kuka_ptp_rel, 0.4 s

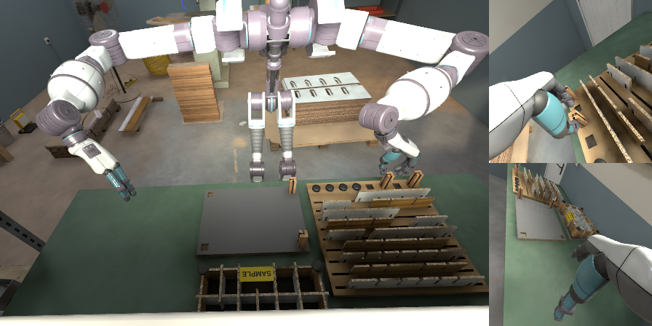R joints 98 86 -82 92 117 -60 -51, 623 -575 187, 0 0 -100, 66 75 0, 119, tips 21 -14 152, 30 130 154, 6 130 155. L joints 99 64 -94 124 59 -113 148, 556 378 111, 0 0 -100, -1 -100 0, 34, tips 21 -31 153, 30 -85 155, 6 -85 155. Torso joints 497. Base. Camera 1139 -123 772, -70 -4 -71, 1 100 -6

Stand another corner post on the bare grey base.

R: PTP_REL {A1 0.03, A2 0.07, A3 0.02, A4 0.14, A5 -0.05, A6 0.01, A7 0.09}
L: PTP_REL {A1 -2.30, A2 -0.12, A3 -0.72, A4 -0.89, A5 -2.59, A6 2.07, A7 0.55}
L: GRIP(33.4)
L: SET_index({index_x 0.0, index_y 1.5, index_z 0.0})
